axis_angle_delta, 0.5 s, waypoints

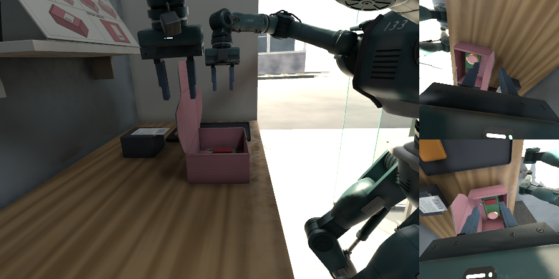R 517 -130 211, -1 19 -98, -99 -10 -1, 44. L 579 204 241, 0 -20 -98, 100 5 -1, 44. Base. Camera 453 685 303, 14 -94 -32, -99 -13 -5

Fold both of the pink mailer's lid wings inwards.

right position: 7.3 0.8 3.2; rotation: 0.07 0.09 -0.99 13.6
left position: 1.1 -2.4 0.4; rotation: -0.60 -0.79 -0.14 0.1
base: 0.0 0.0 0.0
